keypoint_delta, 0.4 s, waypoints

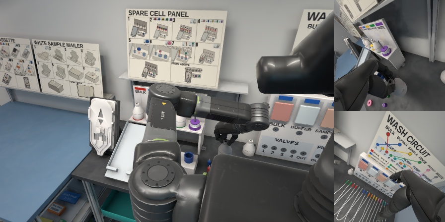R 548 223 509, 0 100 0, 32 1 95, 96, tips 15 -12 123, 21 106 124, 4 106 125, -13 107 122, -28 104 102. L 227 574 674, 6 99 12, 70 4 -71, 11, tips 15 -31 124, 24 -56 126, 6 -59 125, -10 -40 59, -21 -40 54. Base. Camera 1567, -1 53 85, 100 2 0

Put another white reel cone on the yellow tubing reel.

R500499499501501501501500501 L416440538500499512516501496t502489497i499506498m500504499r500499499l500499498 B500499500
